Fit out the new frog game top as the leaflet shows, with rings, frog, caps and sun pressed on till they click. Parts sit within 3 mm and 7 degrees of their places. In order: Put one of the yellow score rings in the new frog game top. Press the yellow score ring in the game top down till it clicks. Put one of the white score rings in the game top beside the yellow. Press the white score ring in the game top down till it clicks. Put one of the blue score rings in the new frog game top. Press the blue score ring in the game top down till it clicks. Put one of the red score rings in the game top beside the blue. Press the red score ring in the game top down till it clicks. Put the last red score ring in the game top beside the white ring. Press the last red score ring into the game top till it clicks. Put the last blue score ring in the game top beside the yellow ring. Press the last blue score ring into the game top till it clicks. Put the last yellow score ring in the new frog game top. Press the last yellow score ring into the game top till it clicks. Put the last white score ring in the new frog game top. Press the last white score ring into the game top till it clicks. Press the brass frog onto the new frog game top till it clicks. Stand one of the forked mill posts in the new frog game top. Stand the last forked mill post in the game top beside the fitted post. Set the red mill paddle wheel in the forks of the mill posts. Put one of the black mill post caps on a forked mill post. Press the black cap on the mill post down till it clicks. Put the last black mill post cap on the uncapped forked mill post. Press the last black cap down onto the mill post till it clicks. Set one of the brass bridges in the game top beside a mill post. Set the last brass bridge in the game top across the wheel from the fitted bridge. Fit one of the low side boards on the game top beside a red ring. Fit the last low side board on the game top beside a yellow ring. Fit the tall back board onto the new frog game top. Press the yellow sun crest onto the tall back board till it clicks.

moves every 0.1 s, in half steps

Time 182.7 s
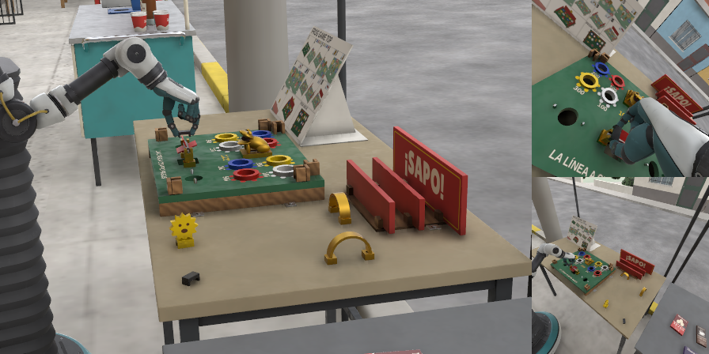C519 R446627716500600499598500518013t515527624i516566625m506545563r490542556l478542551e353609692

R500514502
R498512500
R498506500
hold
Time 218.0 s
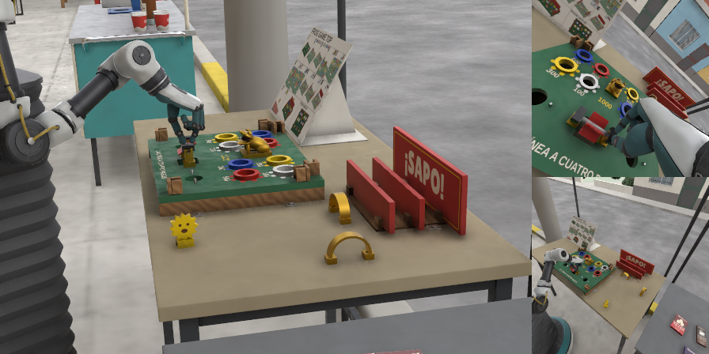C519 R450626697500600500598500518000t515536624i516557625m506544574r490540566l479540559e369611648

R498514502
R496524501
R494532501
R494536499t500501500
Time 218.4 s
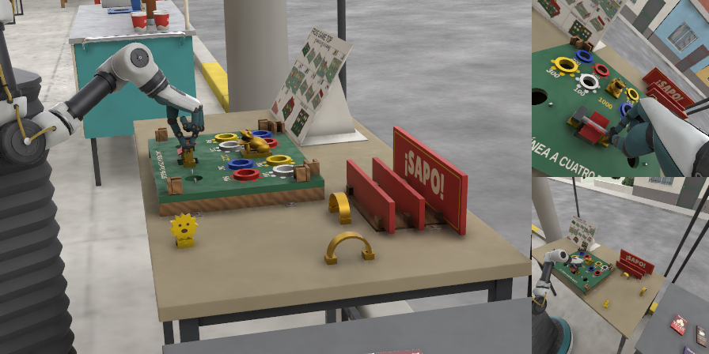C519 R450627697502600501598498518000t515537624i516557625m506544574r490540566l479540559e368611647

R496536499
R496536499t501505499i501495499m500500499r500500499
Rt502510497i502490497m500500497r500500497l500500497
Rt502512496i502487495
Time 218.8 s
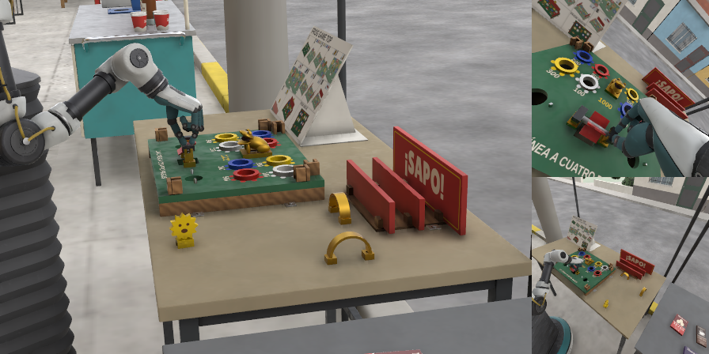C519 R450627697502600501598498518000t515539624i516556625m506544572r491540564l479540558e368611647

R496532499
R496510499t501505498i501495498l501500500
R498488500t500498501i500502501m500500502r499500502l500500502
R500470500t499494502i499505502l500499502
